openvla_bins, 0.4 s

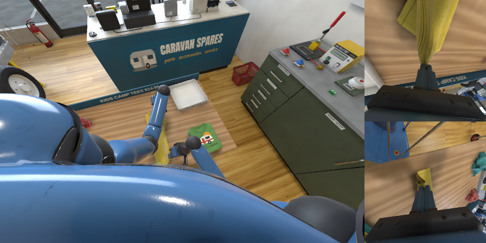R -69 208 731, -55 46 70, -79 -1 -61, 4. L -198 -118 903, -41 26 88, -89 11 -44, 4. Base. Head 15 62. Camera 868, 0 -47 -88

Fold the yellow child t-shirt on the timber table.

127 130 130 128 128 128 4 126 130 130 128 128 128 2 128 128 128 128 128
